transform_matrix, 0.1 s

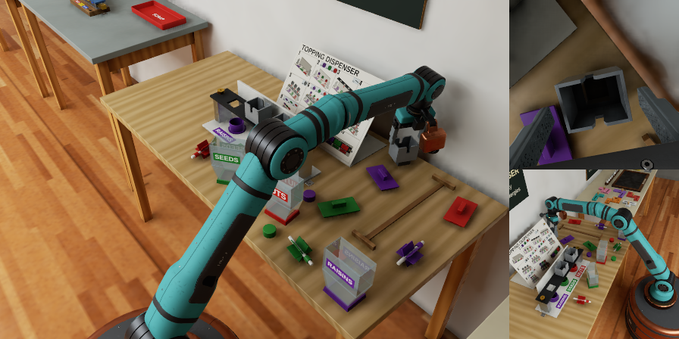R 1019 60 102, 7 16 -98, 92 -39 0, 90. Base. Camera -52 -683 1000, 41 65 -64, 82 -56 -4
matrix: 0.384 0.921 0.066 1.019 0.907 -0.390 0.160 0.060 0.173 -0.002 -0.985 0.102; gripper: 0.090
base: 0.000 0.000 0.000

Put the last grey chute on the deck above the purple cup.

matrix: 0.384 0.921 0.066 1.019 0.907 -0.390 0.160 0.060 0.173 -0.002 -0.985 0.077
